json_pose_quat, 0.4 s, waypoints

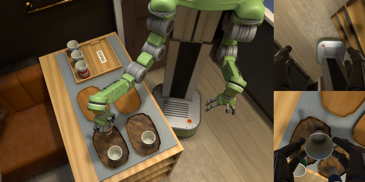R 544 -429 923, 0 0 -100, -93 38 0, 63, tips 19 -41 147, 18 39 147, -18 39 146, -18 -40 147. L 337 193 896, 0 0 -100, 0 -100 0, 126, tips 18 74 147, 18 -74 147, -18 -74 147, -18 74 147. Base. Camera 978 -161 2048, -51 -10 -85, -16 99 -2
{"right": {"position": [0.544, -0.429, 0.923], "rotation": [0.002, -0.559, 0.829, -0.001], "gripper": 0.063, "thumb": [0.019, -0.041, 0.147], "index": [0.018, 0.039, 0.147], "middle": [-0.018, 0.039, 0.146], "ring": [-0.018, -0.040, 0.147]}, "left": {"position": [0.337, 0.193, 0.896], "rotation": [0.001, 1.000, 0.000, -0.001], "gripper": 0.126, "thumb": [0.018, 0.074, 0.147], "index": [0.018, -0.074, 0.147], "middle": [-0.018, -0.074, 0.147], "ring": [-0.018, 0.074, 0.147]}, "base": [0.000, 0.000, 0.000]}

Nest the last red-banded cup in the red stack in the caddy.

{"right": {"position": [0.472, -0.492, 0.946], "rotation": [0.001, -0.558, 0.830, 0.001], "gripper": 0.060, "thumb": [0.019, -0.039, 0.147], "index": [0.018, 0.036, 0.147], "middle": [-0.018, 0.036, 0.146], "ring": [-0.018, -0.037, 0.147]}, "left": {"position": [0.337, 0.193, 0.897], "rotation": [0.000, 1.000, 0.000, 0.001]}}
